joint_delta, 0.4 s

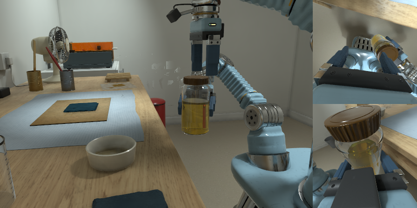R joints 79 40 112 137 -31 15 -22, 402 -32 8, 38 86 -34, 91 -40 0, 86. L joints -25 20 23 65 -22 111 -135, 409 57 148, 0 0 -100, 5 -100 0, 94. Torso joints 250. Camera 620 673 221, -13 -96 -25, -99 14 -2

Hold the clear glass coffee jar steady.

R499508493508497495495490 L445569538462484498451500
